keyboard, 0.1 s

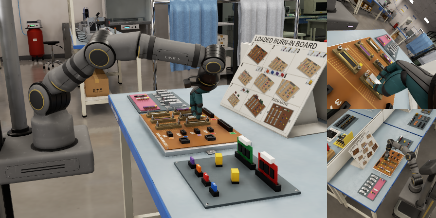R 97 336 1151, 0 100 0, -24 0 97, 10, tips 14 28 104, 18 50 105, 4 51 106. Base. Camera 1185, -1 26 96, 100 3 0

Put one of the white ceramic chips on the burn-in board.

> d1 f3 q1 x10
